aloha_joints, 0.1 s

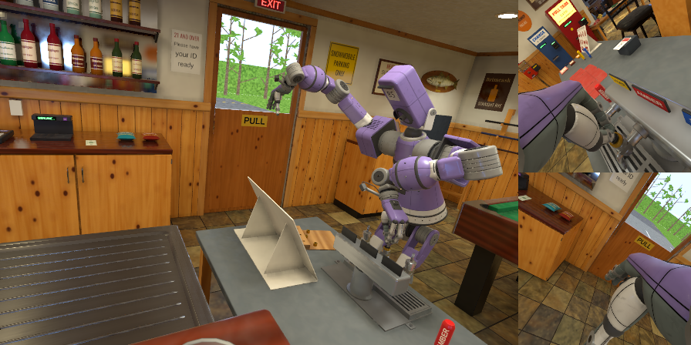R joints -16 147 35 61 91 -104 98, 523 -452 546, 4 -13 -99, -12 -99 13, 96, tips 15 -12 123, 21 106 124, 4 106 125, -12 107 122. L joints 127 42 -126 126 68 -103 155, 408 251 204, 2 11 -99, -31 -95 -11, 0, tips 18 -42 123, 23 -50 124, 6 -54 125, -10 -43 56. Torso joints 477. Base. Camera 1264 805 670, -47 -83 -30, -88 45 12
[2.209, 0.733, -2.194, 2.197, 1.186, -1.795, 2.707, 0.00, 0.018, -0.042, 0.123, 0.023, -0.050, 0.124, 0.006, -0.054, 0.125, -0.010, -0.043, 0.056, -0.286, 2.570, 0.615, 1.061, 1.582, -1.809, 1.718, 1.00, 0.015, -0.012, 0.123, 0.021, 0.106, 0.124, 0.004, 0.106, 0.125, -0.012, 0.107, 0.122, 0.477, 0.000, 0.000, 0.000]

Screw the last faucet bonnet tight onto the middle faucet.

[2.211, 0.733, -2.195, 2.198, 1.186, -1.792, 2.706, 0.12, 0.015, -0.032, 0.124, 0.024, -0.062, 0.125, 0.006, -0.062, 0.125, -0.010, -0.042, 0.065, -0.286, 2.570, 0.615, 1.061, 1.582, -1.810, 1.717, 1.00, 0.015, -0.012, 0.123, 0.021, 0.106, 0.124, 0.004, 0.106, 0.125, -0.013, 0.107, 0.122, 0.477, 0.000, 0.000, 0.000]
